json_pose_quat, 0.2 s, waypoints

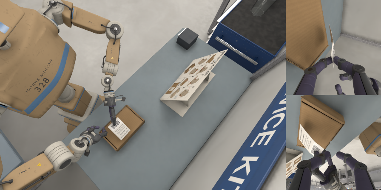R 376 -154 207, -3 50 -87, -100 -6 0, 13, tips 0 -15 146, 0 15 147. L 424 -100 169, 41 -81 -42, 46 -21 86, 0, tips 0 6 145, 0 -5 146. Base. Camera 639 -207 1049, -12 34 -93, 95 31 -1
{"right": {"position": [0.376, -0.154, 0.207], "rotation": [0.178, -0.702, 0.663, 0.188], "gripper": 0.013, "thumb": [0.000, -0.015, 0.146], "index": [0.000, 0.015, 0.147]}, "left": {"position": [0.424, -0.100, 0.169], "rotation": [0.538, 0.778, 0.322, 0.040], "gripper": 0.000, "thumb": [0.000, 0.006, 0.145], "index": [0.000, -0.005, 0.146]}, "base": [0.000, 0.000, 0.000]}

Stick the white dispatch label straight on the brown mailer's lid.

{"right": {"gripper": 0.014, "index": [0.000, 0.015, 0.146]}, "left": {"position": [0.424, -0.099, 0.169], "rotation": [0.539, 0.777, 0.322, 0.039], "thumb": [0.000, -0.009, 0.137], "index": [0.000, 0.017, 0.133]}}
